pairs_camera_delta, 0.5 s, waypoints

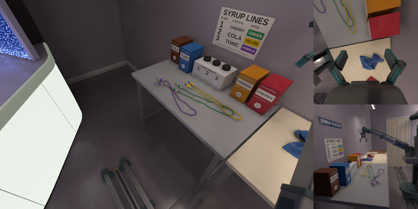R 638 -180 625, -11 51 85, 89 -33 31, 96. Base. Head 53 45. Camera 1522, 0 -70 -71

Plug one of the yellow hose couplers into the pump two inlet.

position x=+0 y=+0 z=+1 rotation rx=-0.1 ry=+0.0 rz=+0.0 | base forward=+1 left=+127 turn_left=+0.0
